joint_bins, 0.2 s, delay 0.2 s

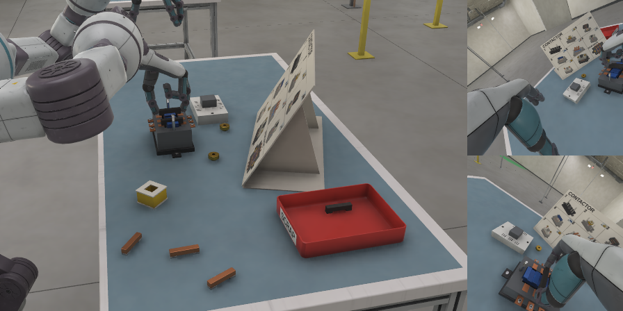R joints 137 4 -89 109 64 -84 86, 591 287 103, 0 1 -100, 93 36 1, 33, tips 21 21 153, 22 94 155, 9 54 84. L joints 24 71 63 115 84 -107 8, 465 627 240, 0 0 -100, -100 0 0, 119, tips 21 14 152, 30 -130 154, 6 -130 154. Torso joints 289. Base. Camera 949 -972 676, -13 86 -49, 99 15 0

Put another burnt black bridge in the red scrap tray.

132 128 133 125 134 126 124 38 128 128 128 128 128 128 128 128 127 128 128 128 128 128 128 128 255 128 128 128 128 128 128 128 128 128 129 128 128 128
